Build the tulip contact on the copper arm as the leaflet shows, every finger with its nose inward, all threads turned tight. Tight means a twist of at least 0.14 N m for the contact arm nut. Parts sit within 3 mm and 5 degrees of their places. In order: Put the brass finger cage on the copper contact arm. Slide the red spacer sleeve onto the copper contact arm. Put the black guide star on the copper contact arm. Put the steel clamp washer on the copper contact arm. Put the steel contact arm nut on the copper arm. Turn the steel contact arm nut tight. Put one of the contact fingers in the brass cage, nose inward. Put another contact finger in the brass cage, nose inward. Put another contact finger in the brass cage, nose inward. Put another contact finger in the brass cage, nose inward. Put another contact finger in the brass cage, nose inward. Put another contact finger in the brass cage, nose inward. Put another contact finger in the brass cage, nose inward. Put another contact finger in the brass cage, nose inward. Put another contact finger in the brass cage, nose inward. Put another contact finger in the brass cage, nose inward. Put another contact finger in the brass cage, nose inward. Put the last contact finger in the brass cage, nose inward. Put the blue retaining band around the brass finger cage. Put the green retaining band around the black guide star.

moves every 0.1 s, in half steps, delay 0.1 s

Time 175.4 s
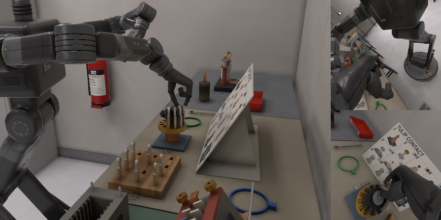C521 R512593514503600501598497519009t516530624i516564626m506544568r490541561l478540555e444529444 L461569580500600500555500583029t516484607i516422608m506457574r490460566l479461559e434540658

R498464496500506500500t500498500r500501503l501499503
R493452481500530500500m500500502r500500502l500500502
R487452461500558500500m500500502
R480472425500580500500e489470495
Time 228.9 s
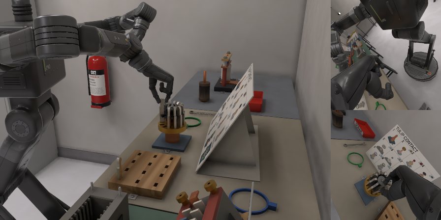C521 R496589510504600501598496519004t516533624i517560626m507545563r489543556l478542551e436523434 L461569580500600500555500583029t516484607i516422608m506457574r490460566l479461559e434540658

R498518499t502512496i501487495
R498508499t501504499i500495499
R498502499t500499500i500501500
Rt500499500
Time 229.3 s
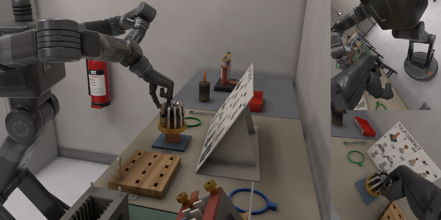C521 R496592510504600501598496519006t516532624i516561626m507545563r489543556l478542551e437525435 L461569580500600500555500583029t516484607i516422608m506457574r490460566l479461559e434540658

Rt500499500i501502500
Rt500498500i500502500
hold
Rt500499500i499502500m500499505r500498504l501498503
Rt499500500m500499506r500499503l500499503
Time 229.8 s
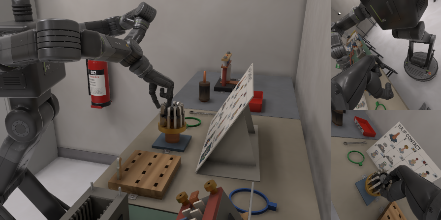C521 R496592510504600501598496519009t516530624i517563626m507545563r489543556l478542551e437525435 L461569580500600500555500583029t516484607i516422608m506457574r490460566l479461559e434540658

Ri499500499m500500506r500498506l500499504
R498496499t499498500i499502499m499501504r500499504
R498482499m499500502r500500504
R494466494m500500502r500501503l501500502
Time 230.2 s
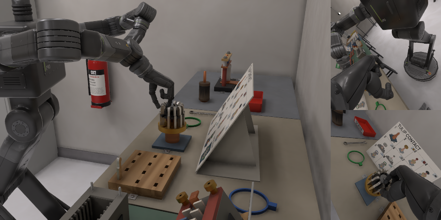C521 R496592510504600501598496519010t515529624i516564625m507545570r490541562l478540555e437525435 L461569580500600500555500583029t516484607i516422608m506457574r490460566l479461559e434540658

R484458470500490500500m500500502r500500502
R472458444499478502500m500500502r500500502
R462468413499466502500r500499501l500500501
R456480395499456502500m500499501r500499501e398514412
